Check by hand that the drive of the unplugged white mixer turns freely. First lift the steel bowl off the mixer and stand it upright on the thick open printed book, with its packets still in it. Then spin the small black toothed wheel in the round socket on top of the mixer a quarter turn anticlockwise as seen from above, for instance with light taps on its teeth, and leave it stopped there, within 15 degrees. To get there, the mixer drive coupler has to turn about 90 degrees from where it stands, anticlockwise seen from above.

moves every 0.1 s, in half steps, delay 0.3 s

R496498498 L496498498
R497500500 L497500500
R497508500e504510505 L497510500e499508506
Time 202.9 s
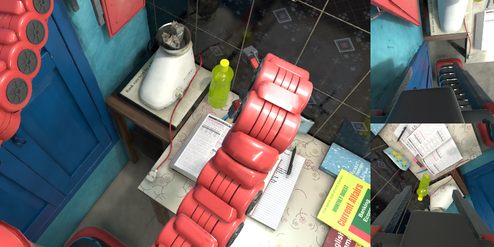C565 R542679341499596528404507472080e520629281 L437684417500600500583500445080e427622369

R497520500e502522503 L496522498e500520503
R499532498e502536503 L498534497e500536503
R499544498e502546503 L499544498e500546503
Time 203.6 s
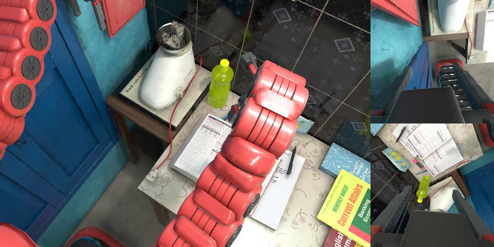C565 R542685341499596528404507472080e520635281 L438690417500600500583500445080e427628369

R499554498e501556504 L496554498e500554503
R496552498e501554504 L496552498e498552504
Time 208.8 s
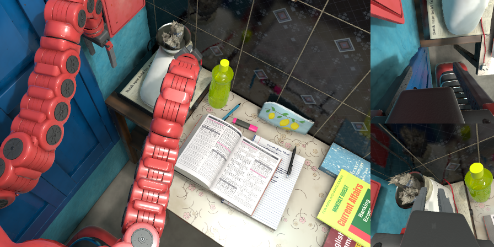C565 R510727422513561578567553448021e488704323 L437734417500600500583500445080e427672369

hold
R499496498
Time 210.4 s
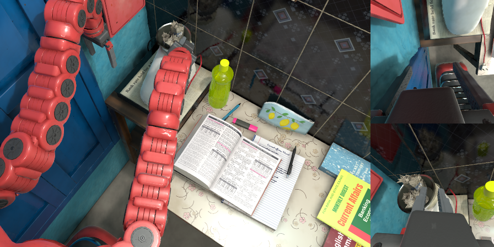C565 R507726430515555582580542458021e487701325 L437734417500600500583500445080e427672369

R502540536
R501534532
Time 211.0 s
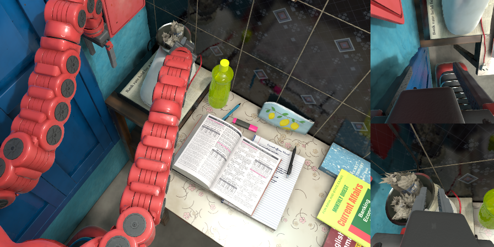C565 R507738439514555583581542459021e488700332 L437734417500600500583500445080e427672369

R500496497
hold
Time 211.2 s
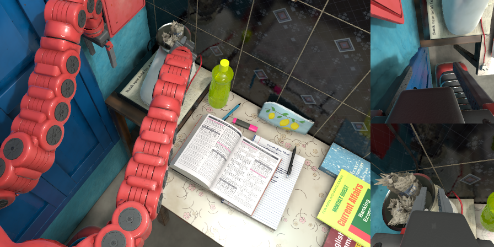C565 R508740442514554583581542459021e487700335 L437734417500600500583500445080e427672369

hold
hold
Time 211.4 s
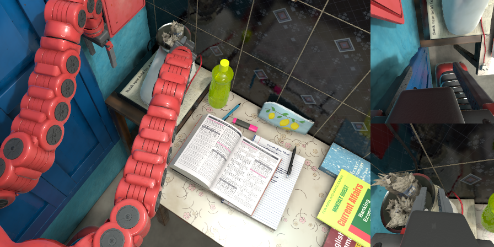C565 R508741442514554583581542459021e487700336 L437734417500600500583500445080e427672369

hold
hold
R498496494
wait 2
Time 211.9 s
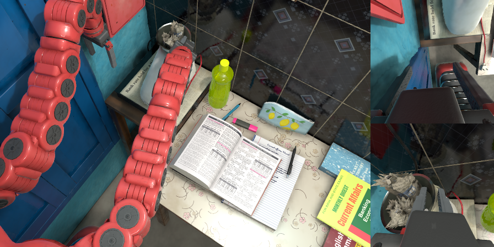C565 R508740442514554583581542459021e486699336 L437734417500600500583500445080e426672369

R499496496
hold
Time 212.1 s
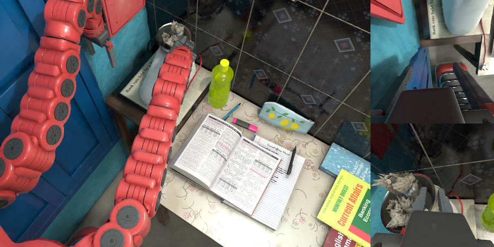C565 R508740442514554583581542459021e486699336 L437734417500600500583500445080e426672369

hold
R498496497500500500479
hold
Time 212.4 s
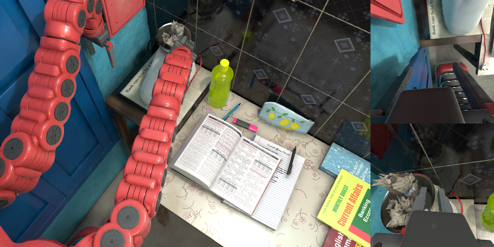C565 R508740442514554583581542459021e487699336 L437734417500600500583500445080e427672369

hold
hold
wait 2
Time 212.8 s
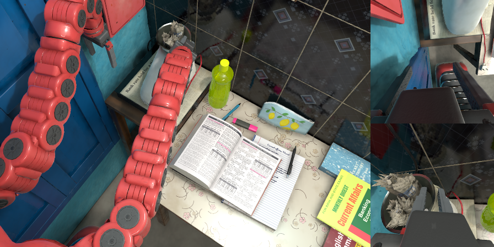C565 R508740442514554583581542459015e486699336 L437734417500600500583500445080e427672369

R498492494501500504500
R496480495506500511500
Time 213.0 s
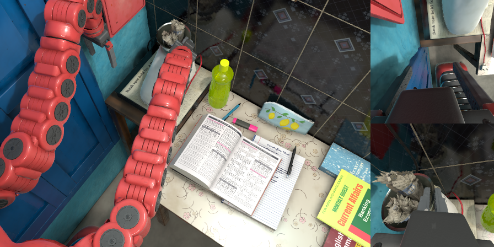C565 R508740442514554583581542459008e486699336 L437734417500600500583500445080e427672369

R494466489507502512500
R490456480506500511500
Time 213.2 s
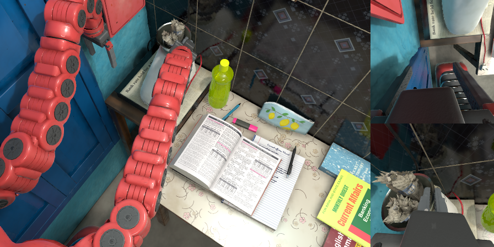C565 R508740442514554583581542459008e487700336 L437734417500600500583500445080e427672369

R488450474
R487460473
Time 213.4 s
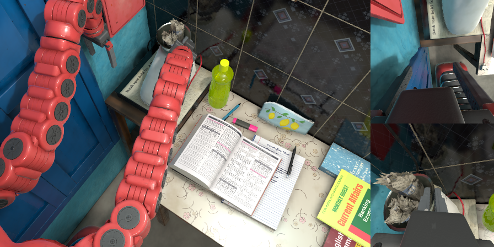C565 R508739442513554583579545459007e487700336 L437734417500600500583500445080e427672369

R491470479501500502500
hold
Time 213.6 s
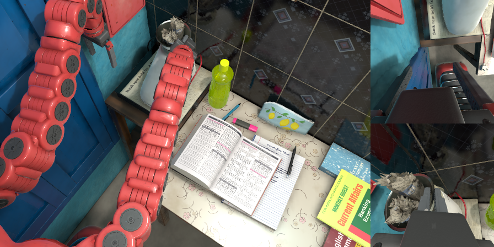C565 R507735441512552584577548459007e488702334 L437734417500600500583500445080e427672369

hold
hold
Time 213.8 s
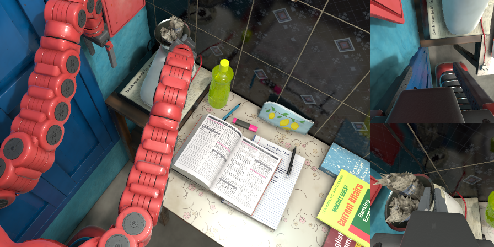C565 R506732438510553584577549460007e487704332 L437734417500600500583500445080e427672369

hold
hold
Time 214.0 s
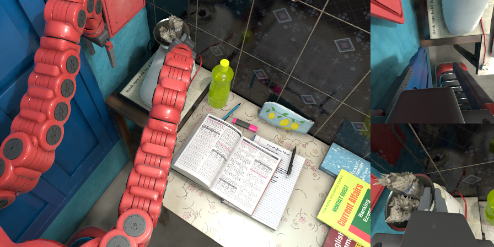C565 R506730437510552585577550460007e487705331 L437734417500600500583500445080e426672369

R505496476502502499500e502514486
R516498452500506500500e495534474
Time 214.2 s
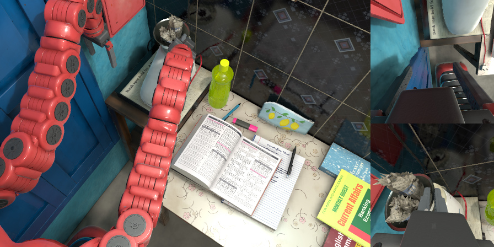C565 R506730437510552585577550460007e487705331 L437734417500600500583500445080e426672369

R529498423501510502500e486552455
R539500403501512502500
R545498390501516502500
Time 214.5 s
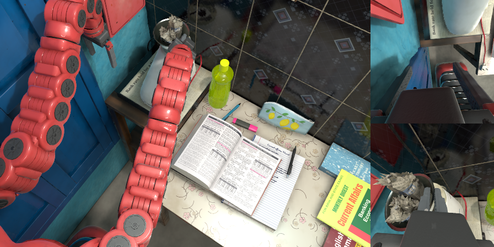C565 R506730436511552584577550460007e486705331 L437734417500600500583500445080e427672369

R548500385501518502500
R552504383500518503500
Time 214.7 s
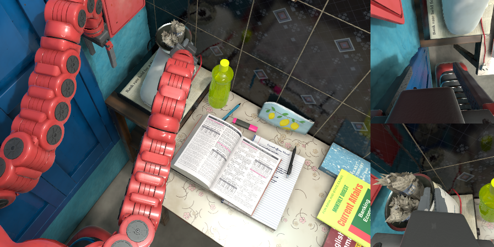C565 R508730430513552584576550458007e485710327 L437734417500600500583500445080e427672369

R550508384498518501500
R553514384498518501500
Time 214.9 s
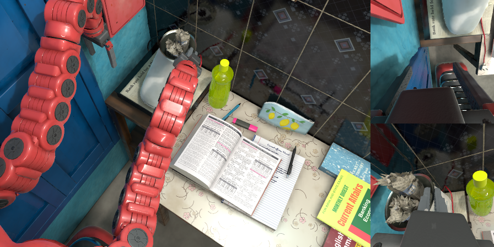C565 R512730420516551584574551455007e481716322 L437734417500600500583500445080e426672369

R554518386498518501500
R555528388498516501500
